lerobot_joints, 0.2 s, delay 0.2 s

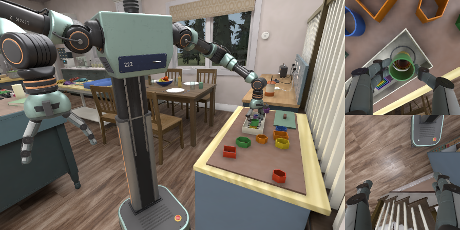R joints -19 111 130 -86 62 133, 363 -368 309, 0 0 -100, 0 100 0, 126, tips 0 -75 146, 12 74 147, -12 74 147. L joints -28 71 78 78 -58 60, 299 633 79, 0 0 -100, -27 -96 0, 44, tips 0 31 145, 12 -31 147, -12 -31 147. Torso joints 842. Base. Camera 849 -337 534, -78 51 -36, 56 83 -5
{"right_j1.pos": -19.2, "right_j2.pos": 111.4, "right_j3.pos": 130.0, "right_j4.pos": -86.5, "right_j5.pos": 61.7, "right_j6.pos": 132.7, "right_grip.pos": 100, "right_thumb_x.pos": 0.0, "right_thumb_y.pos": -74.9, "right_thumb_z.pos": 145.6, "right_index_x.pos": 11.5, "right_index_y.pos": 73.7, "right_index_z.pos": 146.7, "right_middle_x.pos": -11.5, "right_middle_y.pos": 73.7, "right_middle_z.pos": 146.7, "left_j1.pos": -28.2, "left_j2.pos": 71.0, "left_j3.pos": 77.5, "left_j4.pos": 78.0, "left_j5.pos": -58.4, "left_j6.pos": 60.2, "left_grip.pos": 35, "left_thumb_x.pos": 0.0, "left_thumb_y.pos": 30.6, "left_thumb_z.pos": 145.4, "left_index_x.pos": 11.5, "left_index_y.pos": -30.6, "left_index_z.pos": 146.8, "left_middle_x.pos": -11.5, "left_middle_y.pos": -30.6, "left_middle_z.pos": 146.6, "t1.pos": 841.6, "forward.pos": 0.0, "left.pos": 0.0, "turn_left.pos": 0.0}

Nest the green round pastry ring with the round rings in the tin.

{"right_j1.pos": -19.2, "right_j2.pos": 111.4, "right_j3.pos": 130.0, "right_j4.pos": -86.5, "right_j5.pos": 61.7, "right_j6.pos": 132.7, "right_grip.pos": 100, "right_thumb_x.pos": 0.0, "right_thumb_y.pos": -74.9, "right_thumb_z.pos": 145.6, "right_index_x.pos": 11.5, "right_index_y.pos": 73.6, "right_index_z.pos": 146.8, "right_middle_x.pos": -11.5, "right_middle_y.pos": 73.6, "right_middle_z.pos": 146.8, "left_j1.pos": -27.1, "left_j2.pos": 69.1, "left_j3.pos": 77.4, "left_j4.pos": 75.0, "left_j5.pos": -58.9, "left_j6.pos": 60.7, "left_grip.pos": 23, "left_thumb_x.pos": 0.0, "left_thumb_y.pos": 19.7, "left_thumb_z.pos": 143.1, "left_index_x.pos": 11.5, "left_index_y.pos": -22.8, "left_index_z.pos": 145.0, "left_middle_x.pos": -11.5, "left_middle_y.pos": -22.6, "left_middle_z.pos": 145.2, "t1.pos": 841.5, "forward.pos": 0.0, "left.pos": 0.1, "turn_left.pos": 0.0}
